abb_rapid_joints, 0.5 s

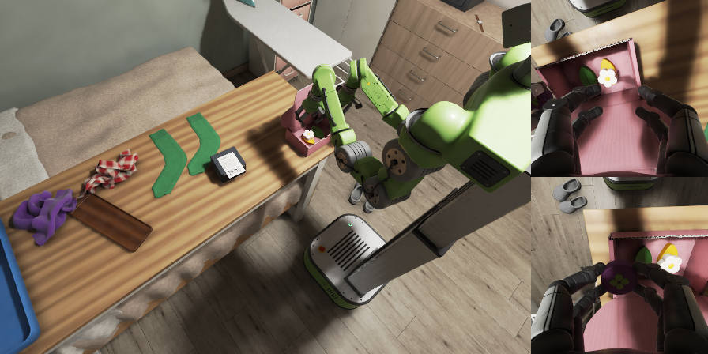R joints -11 -12 65 64 122 145 44, 509 -115 132, 10 1 -99, 0 100 1, 36, tips 18 -26 146, 18 26 146, -18 27 146, -18 -27 146. L joints -17 -1 63 58 120 149 30, 534 53 168, 10 -5 -99, 29 96 -2, 51, tips 19 34 146, 18 -34 146, -18 -33 146, -18 33 146. Torso joints 727. Base. Camera 9 772 1057, 39 -36 -85, -62 -78 5
T_ROB_R: MoveAbsJ [-11.3,-11.7,64.6,64.1,122.0,144.7,43.5], vmax, fine, tool0;
T_ROB_R: g_MoveTo 36.3;
T_ROB_R: Set_thumb [18.5,-26.3,145.7];
T_ROB_R: Set_index [18.4,26.0,146.1];
T_ROB_R: Set_middle [-18.4,26.7,146.0];
T_ROB_R: Set_ring [-18.4,-26.9,146.0];
T_ROB_L: MoveAbsJ [-17.1,-1.0,63.1,57.6,120.4,148.7,30.3], vmax, fine, tool0;
T_ROB_L: g_MoveTo 51.3;
T_ROB_L: Set_thumb [18.5,33.6,146.2];
T_ROB_L: Set_index [18.4,-33.7,146.2];
T_ROB_L: Set_middle [-18.4,-33.3,145.9];
T_ROB_L: Set_ring [-18.4,33.2,146.2];
Set_torso [726.9];
Set_base [0.0,0.0,0.0];

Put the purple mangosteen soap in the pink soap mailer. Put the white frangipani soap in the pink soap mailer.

T_ROB_R: MoveAbsJ [-18.4,0.8,46.2,62.9,131.4,130.7,60.5], vmax, fine, tool0;
T_ROB_R: g_MoveTo 21.6;
T_ROB_R: Set_thumb [18.6,-15.1,142.1];
T_ROB_R: Set_index [21.4,9.0,141.1];
T_ROB_R: Set_middle [-15.4,8.7,141.0];
T_ROB_R: Set_ring [-15.4,-8.9,141.0];
T_ROB_L: MoveAbsJ [-5.5,-1.8,87.3,34.3,120.9,154.7,-23.2], vmax, fine, tool0;
T_ROB_L: g_MoveTo 51.8;
T_ROB_L: Set_thumb [18.5,33.0,146.2];
T_ROB_L: Set_index [18.4,-34.1,146.2];
T_ROB_L: Set_middle [-18.4,-33.2,146.0];
T_ROB_L: Set_ring [-18.4,33.6,146.2];
Set_base [0.0,-0.2,0.0];
